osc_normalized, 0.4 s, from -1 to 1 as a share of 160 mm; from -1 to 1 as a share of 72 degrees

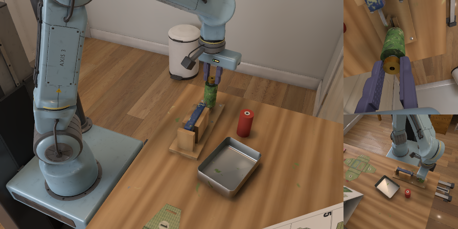R 363 296 942, -1 -1 -100, -99 10 1, 22. Camera 559 -365 1419, -31 67 -67, 91 42 -1

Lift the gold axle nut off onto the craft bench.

[0.015, -0.050, 0.001, 0.004, 0.009, 0.584, 0.99]
